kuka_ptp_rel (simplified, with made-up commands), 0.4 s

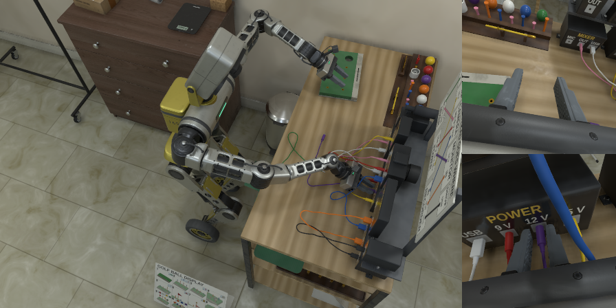R joints 79 -2 -99 41 26 -44 -99, 737 -18 865, 88 -2 -48, -2 -100 0, 20. L joints 125 86 -121 118 -121 47 44, 513 383 1005, 82 -1 -57, -2 -100 0, 45. Torso joints 346. Base. Camera 582 -847 2292, -26 47 -84, 93 37 -7

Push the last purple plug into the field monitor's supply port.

R: PTP_REL {A1 4.95, A2 12.46, A3 -1.73, A4 26.89, A5 -3.70, A6 -7.81, A7 5.71}
R: GRIP(75.1)
L: PTP_REL {A1 -0.03, A2 0.00, A3 -0.03, A4 0.02, A5 -0.08, A6 -0.03, A7 0.07}
